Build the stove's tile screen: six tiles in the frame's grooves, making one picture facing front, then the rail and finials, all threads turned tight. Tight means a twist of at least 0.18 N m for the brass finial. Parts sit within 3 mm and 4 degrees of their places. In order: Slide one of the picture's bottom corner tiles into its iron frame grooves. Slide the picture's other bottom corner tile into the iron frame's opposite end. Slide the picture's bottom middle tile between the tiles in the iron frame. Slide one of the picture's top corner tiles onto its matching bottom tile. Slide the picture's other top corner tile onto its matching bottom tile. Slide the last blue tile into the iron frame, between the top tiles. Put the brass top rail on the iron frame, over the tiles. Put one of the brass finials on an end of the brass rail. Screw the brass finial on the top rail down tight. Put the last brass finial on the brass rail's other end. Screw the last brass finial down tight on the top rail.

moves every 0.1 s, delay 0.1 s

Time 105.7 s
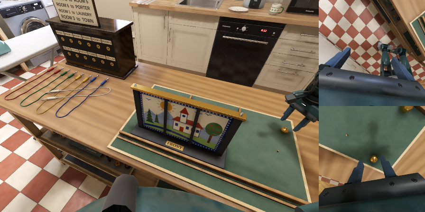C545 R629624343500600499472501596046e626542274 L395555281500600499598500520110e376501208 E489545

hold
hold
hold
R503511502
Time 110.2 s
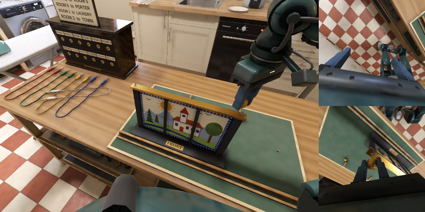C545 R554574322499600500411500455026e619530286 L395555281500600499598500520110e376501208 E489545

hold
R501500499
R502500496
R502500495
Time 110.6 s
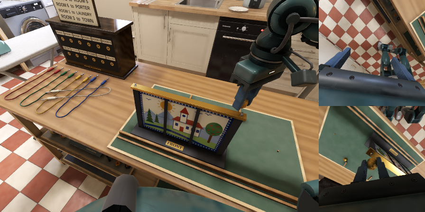C545 R554574322500600500411500455026e619530287 L395555281500600499598500520110e376501208 E489545

R501500495
R501501495
R502501494500500501500
R502501494
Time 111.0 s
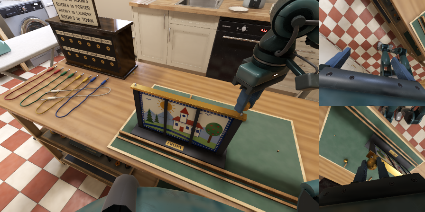C545 R555574320500600500411500455026e620530285 L395555281500600499598500520110e376501208 E489545

R502501496
R501502498
R500504499
R500505500
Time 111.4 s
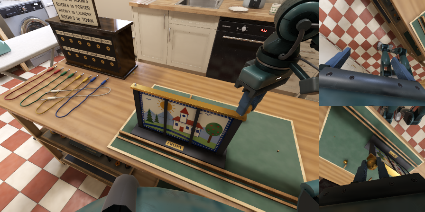C545 R556575318499600500411499455026e621531283 L395555281500600499598500520110e376501208 E489545

R500506500
R500506500
R500505500
hold
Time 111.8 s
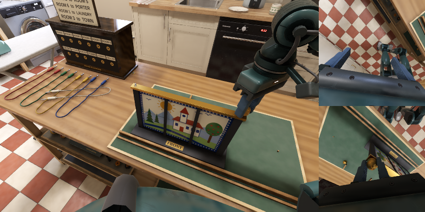C545 R556577318499600501411499455026e621532283 L395555281500600499598500520110e376501208 E489545

R500501499
hold
hold
R500500499499523500500
R499500498499547500500
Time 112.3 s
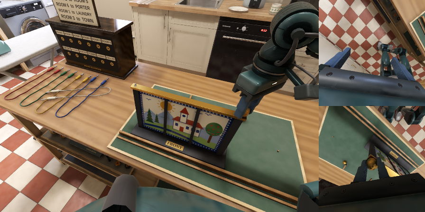C545 R556578318499600501409499458026e621532283 L395555281500600499598500520110e376501208 E489545

R499500499499556500500e500497500
R499500499499557500500
R499500499499558500500
R499500499499557500500
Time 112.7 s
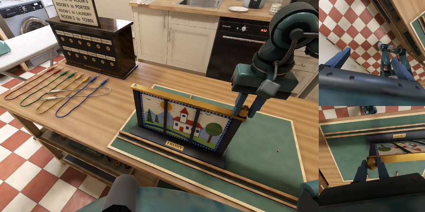C545 R555578319499600501407499538026e621531283 L395555281500600499598500520110e376501208 E489545

R498500499499557500500
R498500500500557500500e500495500
R499500500500557500500
R499500500499557500500
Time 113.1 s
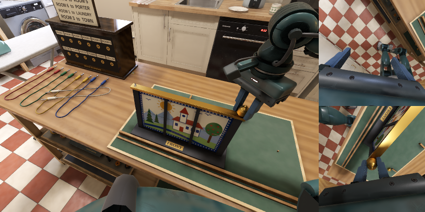C545 R555578319499600501466499594026e621531284 L395555281500600499598500520110e376501208 E489545

R499500500499557500500
R499500500500557500500
R499500500500557500500
R499501501499557501500e500497499
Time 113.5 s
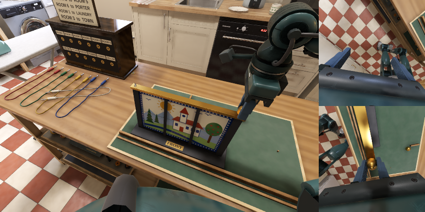C545 R555578319499600501547500588026e621531284 L395555281500600499598500520110e376501208 E489545

R500501501500557501500
R500501501500557500500
R500501500500557500500
R500501500500557500500
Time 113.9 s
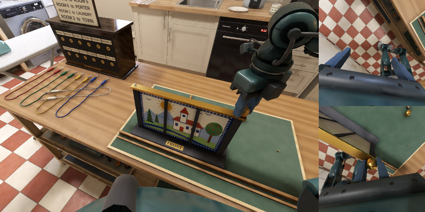C545 R555578319499600500597501525026e621530284 L395555281500600499598500520110e376501209 E489545

R501501500500557500500e500498499
R501501500500557500500
R501501500500557500500
R501501500500557500500
